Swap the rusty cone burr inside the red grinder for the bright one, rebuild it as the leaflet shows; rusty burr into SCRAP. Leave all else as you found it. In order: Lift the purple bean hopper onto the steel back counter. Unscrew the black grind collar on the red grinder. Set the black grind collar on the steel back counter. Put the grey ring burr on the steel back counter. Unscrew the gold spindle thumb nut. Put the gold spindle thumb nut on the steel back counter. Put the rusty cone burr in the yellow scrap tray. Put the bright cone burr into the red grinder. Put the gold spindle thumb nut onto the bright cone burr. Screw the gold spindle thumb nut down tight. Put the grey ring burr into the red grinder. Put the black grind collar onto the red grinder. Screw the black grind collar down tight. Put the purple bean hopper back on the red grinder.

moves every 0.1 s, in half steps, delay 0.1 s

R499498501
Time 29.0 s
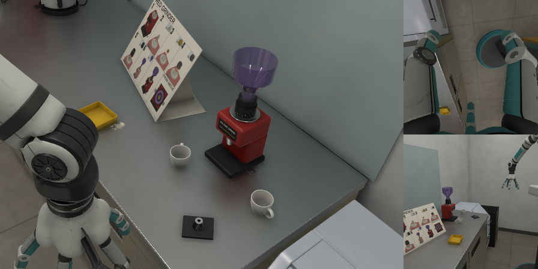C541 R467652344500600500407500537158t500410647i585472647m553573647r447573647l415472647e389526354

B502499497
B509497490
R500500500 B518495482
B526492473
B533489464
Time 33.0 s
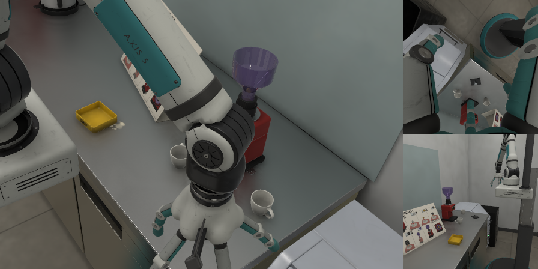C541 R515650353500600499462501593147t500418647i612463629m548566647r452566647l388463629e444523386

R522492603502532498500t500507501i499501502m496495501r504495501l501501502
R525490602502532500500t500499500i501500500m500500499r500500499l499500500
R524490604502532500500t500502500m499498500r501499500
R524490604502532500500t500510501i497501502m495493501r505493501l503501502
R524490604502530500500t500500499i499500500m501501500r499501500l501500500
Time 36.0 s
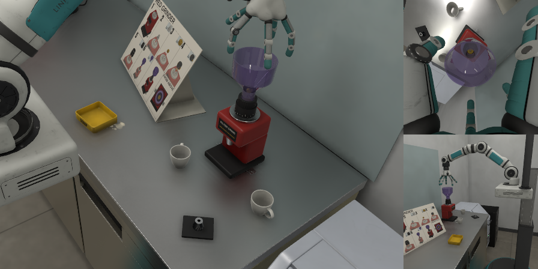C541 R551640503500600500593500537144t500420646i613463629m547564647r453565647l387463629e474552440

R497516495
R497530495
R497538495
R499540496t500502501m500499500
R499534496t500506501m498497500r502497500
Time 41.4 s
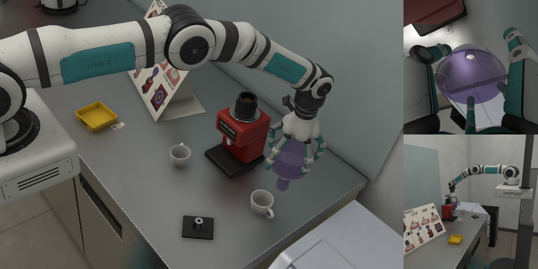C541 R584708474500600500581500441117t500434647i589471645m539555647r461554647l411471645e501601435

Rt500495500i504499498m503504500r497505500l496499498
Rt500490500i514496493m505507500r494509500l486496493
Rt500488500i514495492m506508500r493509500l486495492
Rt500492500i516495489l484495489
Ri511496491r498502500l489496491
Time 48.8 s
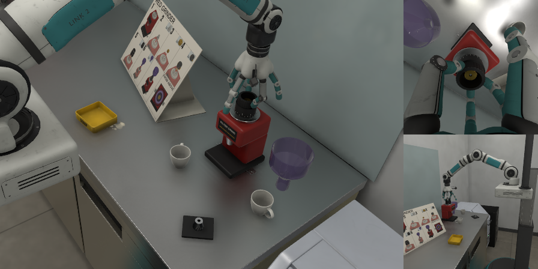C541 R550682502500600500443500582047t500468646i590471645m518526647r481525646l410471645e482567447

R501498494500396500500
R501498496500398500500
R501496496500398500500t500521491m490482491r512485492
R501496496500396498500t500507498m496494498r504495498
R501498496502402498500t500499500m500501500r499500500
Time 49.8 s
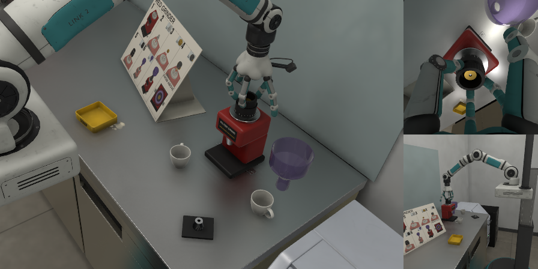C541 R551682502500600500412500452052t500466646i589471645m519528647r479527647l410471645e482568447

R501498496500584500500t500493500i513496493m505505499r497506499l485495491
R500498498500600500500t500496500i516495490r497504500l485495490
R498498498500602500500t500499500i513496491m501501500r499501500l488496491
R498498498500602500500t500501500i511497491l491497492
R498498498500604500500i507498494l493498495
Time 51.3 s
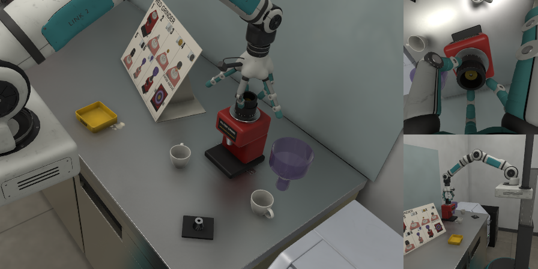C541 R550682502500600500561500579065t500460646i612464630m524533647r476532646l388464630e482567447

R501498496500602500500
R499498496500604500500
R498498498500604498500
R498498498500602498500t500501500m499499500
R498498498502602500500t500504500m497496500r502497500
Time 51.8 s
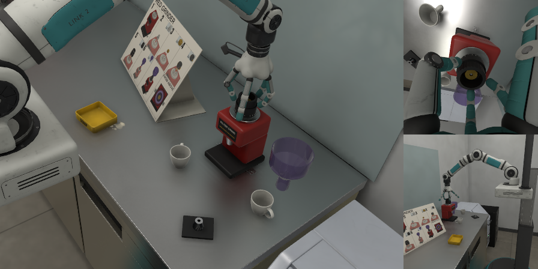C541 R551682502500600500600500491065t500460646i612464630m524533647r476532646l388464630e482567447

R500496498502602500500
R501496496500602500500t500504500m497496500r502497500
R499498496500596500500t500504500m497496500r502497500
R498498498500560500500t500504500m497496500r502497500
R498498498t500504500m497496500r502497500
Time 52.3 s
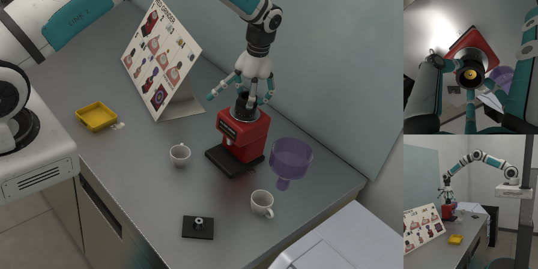C541 R551682502500600500549500413055t500465646i612464630m520528647r479529646l388464630e482567447

Rt500499500m499498500r502497500
Rm500500499r502497501
R501498496500492500500r503496501
R500498498500456500500t500506498m496495498r502497498
R498498498502418500500t500517494i496501503m491487495r508490494l504501503
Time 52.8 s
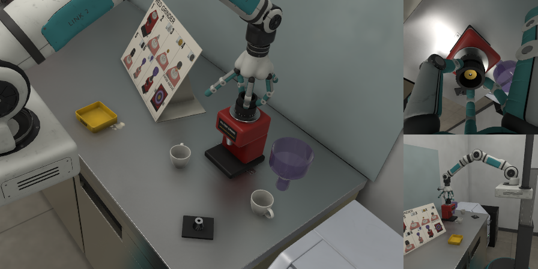C541 R551682502500600499544500410051t500464647i612464630m520527646r481526647l388464630e482567447

R498498498502400500500t500526488i494502505m486480490r514483489l506502505
R498498498500396500500t500527486i494502505m485478488r515481488l506502505
R498496498500396500500i494502505l506502505
R498496498500398500500i494502505l506502505
R499496496500398500500i494502504l506502504
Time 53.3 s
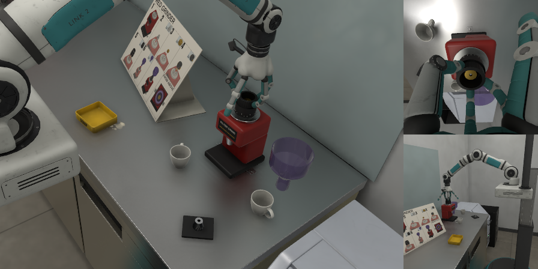C541 R551682502500600500595500470047t500468646i607466634m518526646r481524646l393466634e482567447

R499496496500396500500i494502504l506502504
R499496496500396500500i493502504l507502504
R499496496500398500500i493502504m485478487l507502504
R499496496500398500500i493502504l507502504
R499496496500396500500i493502504l507502504
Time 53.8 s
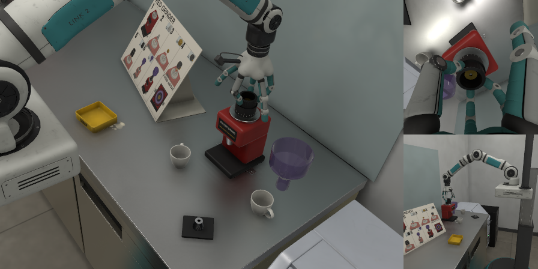C541 R551682502500600500571500571047t500468646i596469641m518526646r481525646l403469641e482567446

R499496496500396500500
R499496496500398500500
R499496496500398500500
R499496496500396500500
R499496496500396498500
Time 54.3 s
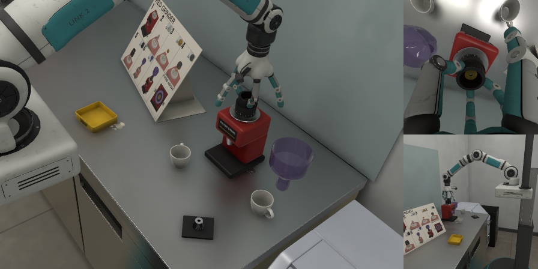C541 R551682502500600500489500599047t500468646i590471645m517526646r481525646l410471645e482567446

R499496494500398498500
R499496494500398500500t500525487m485477487r516482489
R501496496500396500500
R501496496500396498500
R501496496500396498500t500520491m489482491r512486492
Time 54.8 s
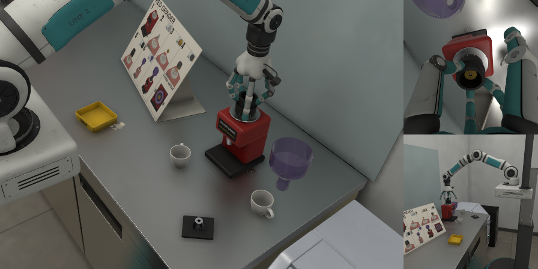C541 R550682502499600500407499536047t500468646i590471645m517526646r481525646l410471645e482567447

R501496496500398500500t500507498m496494498r504495498
R501496496500404500500t500499500m500501500r499500500
R501498496500440498500
Rm501500500r500501500
Rt500500499m501500500
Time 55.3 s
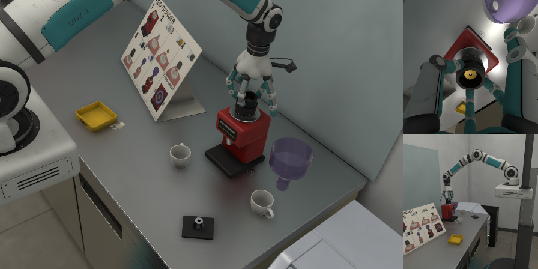C541 R550681502500600499412500453051t500466646i590471645m517528647r478526647l410471645e482567447

R501498496500508500500t500498500m502501500r500502500
R499498496500544500500t500494500i508498496m506505500r498506500l492498496
R499498496502584500500t500493501i513496492r497507500l487496492
R498498498502600500500t500496501i513496492m504503500r498505500l486495491
R500498498500602500500i513496491r499502500l487496491
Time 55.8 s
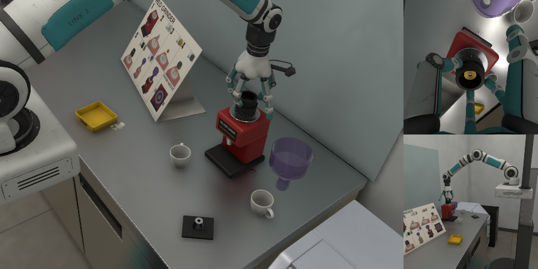C541 R551682502500600500401500484061t500461646i596469642m522532647r477530647l404469642e482567446

R498498498500602500500i511496491l489496491
R498498498500602500500i509497493l492498493
R498496498500604500500
R498498498500604500500i503499497l497499497
R500498498500602500500
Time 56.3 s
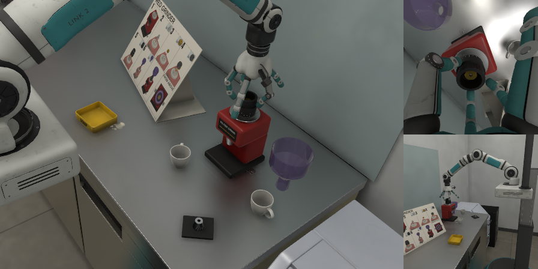C541 R551682502500600500426500567064t500460647i611464631m523533647r476533647l390464631e482567447

R501498496500602500500
R499498496502602500500
R498498498502604500500
R498498498500604500500
R499498496500602500500
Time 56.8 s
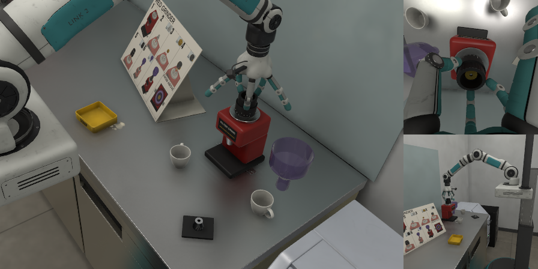C541 R551682502500600500526500597064t500460647i612463629m523533647r476533647l388463629e482567446

R499498496500602500500
R500496498502602500500
R500498498502602500500
R499498496500604500500
R499498496500604500500
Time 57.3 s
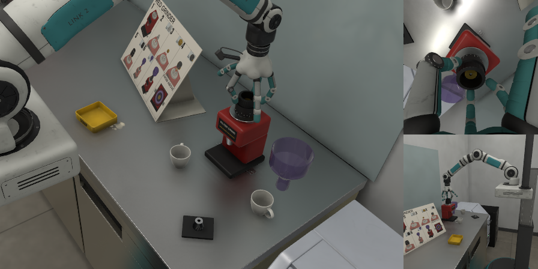C541 R551681502500600500595500531064t500460647i612463629m523533647r476533647l388463629e482567446

R498498498500602500500t500502500m499498500r502498500
R498498498500602500500t500506500m497496500r504496500
R498498498502602500500m497496500r503496500
R500498498502602500500t500506500m497496500r503495500
R501496496500596500500t500506500m497496500r503495500
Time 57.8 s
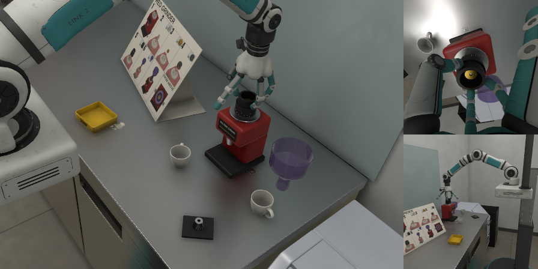C541 R550682502500600500584500445058t500464647i612463629m522530647r478530647l388463629e482567447

R499498496500560500500t500501500m497496500r503495500
Rm497496500r504495500
Rt500508497i499500501m497495498r503495498l500500501
R500498498t500520492i497501503m492489494r508489494l503501503
R500498498500492500500t500529485i495502505m486482489r513482488l506502505
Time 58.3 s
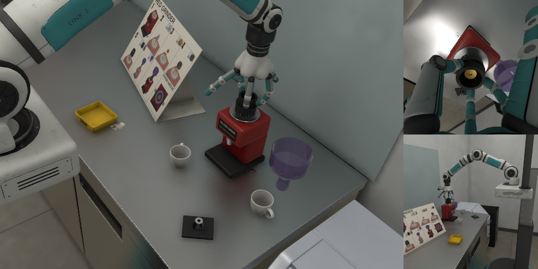C541 R551681502500600500541500409050t500466647i612463629m519526647r481525648l387463629e482567446

R500498498500456500500t500530484i494502505m485480488r515480487l506502505
R501496496500418500500i494502505l506502505
R499496496500400500500i494502505r516480488l506502505
R499496496500396500500i494502505l506502505
R499496496502396500500i494502504m486479488l506502504
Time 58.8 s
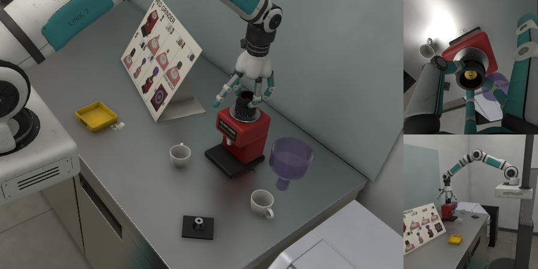C541 R550682502500600500582500443047t500469646i605466636m518526646r481525646l395466636e482567447

R499496496502398500500i494502504l506502504
R499496496500398500500i494502504l507502504
R499496496500396500500i493502504l507502504
R499496496500396500500l506502504
R499496496500398500500i497501502l505502503
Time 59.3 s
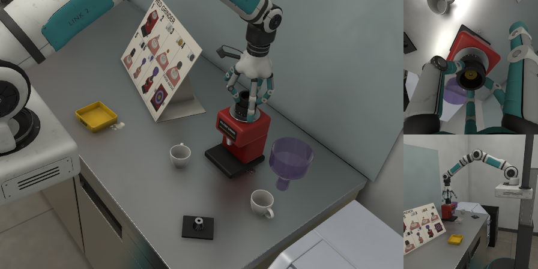C541 R551682502500600500593500538047t500469646i596469642m519526646r481525646l404469642e482567446

R499496496500398500500i497501501
R499496496500396500500
R499496496500396500500
R499496496500396500500i498501501m485479488l501500500
R499496496500398500500
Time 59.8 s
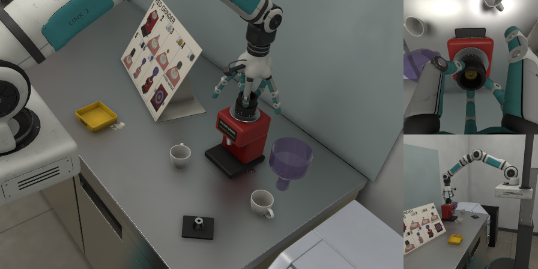C541 R551681502500600500528500596047t500469646i591470644m519526646r481525647l409471645e482567446

R499496496500398500500
R499496496500396500500
R499496496500396500500r517480487l501500500
R499496496500398500500
R499496496500398498500
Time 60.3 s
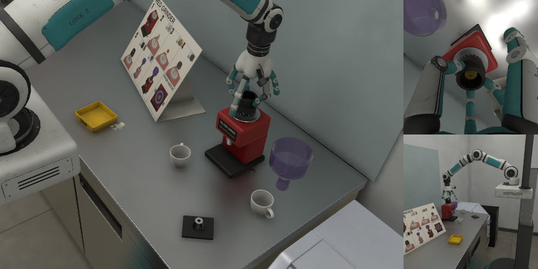C541 R551681502499600500428500569047t500469646i589471645m518526646r481525647l410471645e482567446

R499496496500396498500
R499496496500396500500t500521490m489484492r513485491
R499496496500398500500t500508497m496494498r505495498
R499496496500404500500t500499500m500501500r500501500
R499496496500440500500
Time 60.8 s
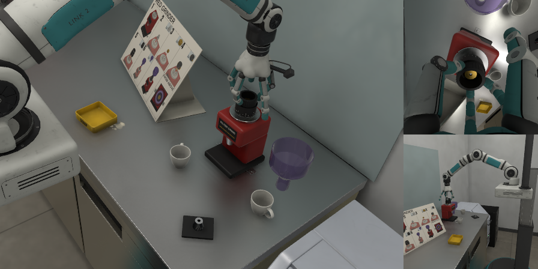C541 R550681502500600500403500477048t500468647i589471645m518527646r480525647l411471645e482567446

R501498496m501501500r500501500
Rt500500499
R501498496500508500500t500498500m502502500r499502500
R499498496500544500500t500494499i508497496m504505499r497506499l492498496
R498498498500582500500t500494500i513496492m504504500r497507499l484495491
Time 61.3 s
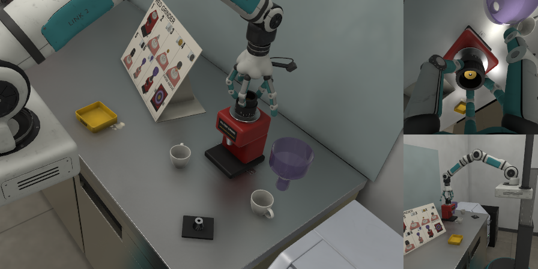C541 R551681502500600500411499455053t500466647i589471645m519528647r479527647l411471645e482567447

R498498498500600500500i516495490r498504499
R498498498500604500500i515495490l487496491
R500498498500604500500i511496492l490497492
R500498498500602500500i507497494l492497493
R499498496500602500500
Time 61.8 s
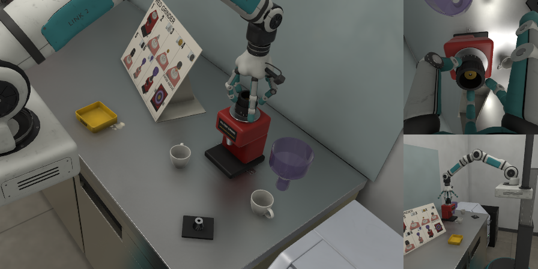C541 R551681502499600500410500543064t500460647i609465633m523532647r476533646l393465634e482567446

R499498496500602500500
R498498498500602500500l498500499
R498498498500604500500i501500499
R500498498500604500500
R500496498500602500500
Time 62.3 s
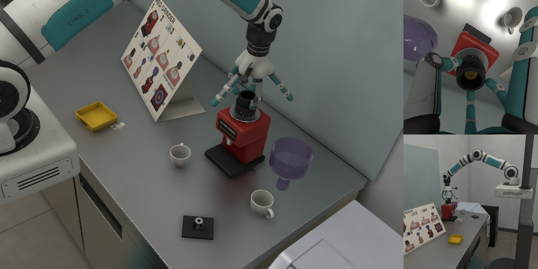C541 R550681502500600500486500599064t500460647i612463630m523532647r476533646l387463629e482567446

R499498496500602500500
R499498496500602500500i502499498
R498498498500602500500
R498498498500604500500
R498498498500604500500i501500499
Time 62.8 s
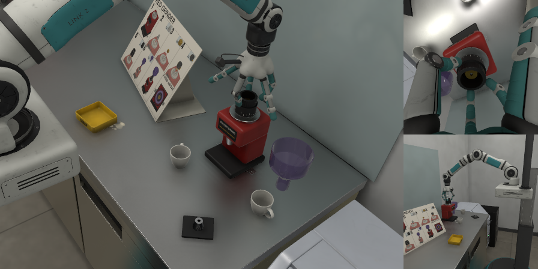C541 R551681502500600500575500566064t500460647i612463630m523532647r476533646l387464629e482567446

R500496498502602500500
R500498498502602500500
R499498496500602500500t500502500m499498500
R499498496500602500500t500505500m497496500r502497501
R498496498500604500500m497496500
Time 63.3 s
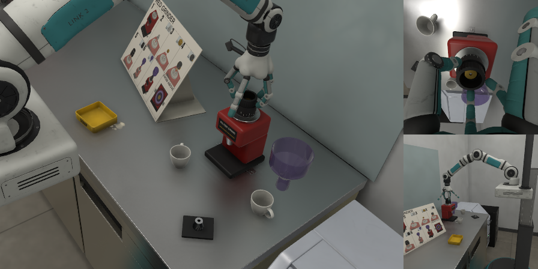C541 R551681502500600500596500472064t500460647i611464631m523532647r476533646l387464629e482567446

R498498498500604500500t500505500m497496500r503497500
R498498498500596500500t500505500m497496500r503496500
R501498496500558500500t500505500m497496500r503495500
Rt500499500m500499500r503496500
R499498496500502500500r503496500
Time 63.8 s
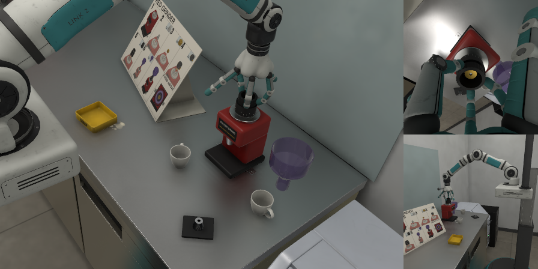C541 R551681502500600500542500409052t500467647i611464631m520527647r480528647l387464629e482567447

Rt500507498m496495498r503496498
Rt500519493i499500501m490488494r508489495l503501503
R500498498500492500500t500528487i496501504m485481489r513483490l506502505
R500498498500456500500t500529484i493502506m484479487r514480488l506502505
R499498496500416498500i493503506r515480488l506502505
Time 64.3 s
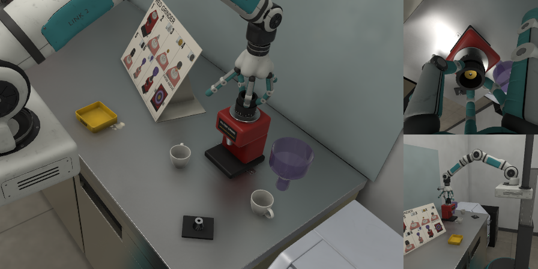C541 R551681502500600499548500412048t500468647i609464633m518526646r481526647l391465633e482567447

R499496496502400498500t500528485i494502505m486478488l506502505
R499496496500398500500i495502504l506502505
R499496496500396500500i496501503l506502504
R501496496500396500500l506501504
R501496496500398500500
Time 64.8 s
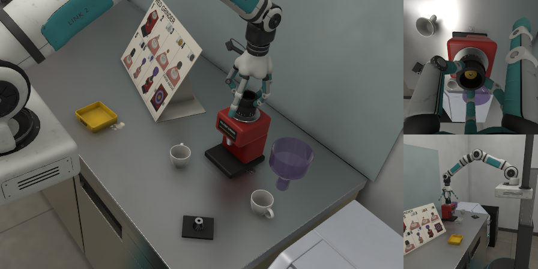C541 R550681502500600500598500479047t500469646i601467639m519526647r481526646l398467639e481567446

R499496496500398500500m484478487l505501503
R499496496500396500500
R501496496500396500500
R501496496500398500500
R499496496500398500500l502501501
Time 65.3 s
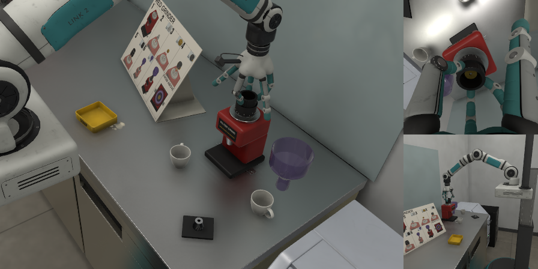C541 R551681502500600500563500577047t500469646i600467640m519526647r482526646l405469643e482567446

R499496496500396500500
R499496496500396500500
R499496496500398500500t500527486m485478487l502501501
R501496496500398500500
R501496496500396500500
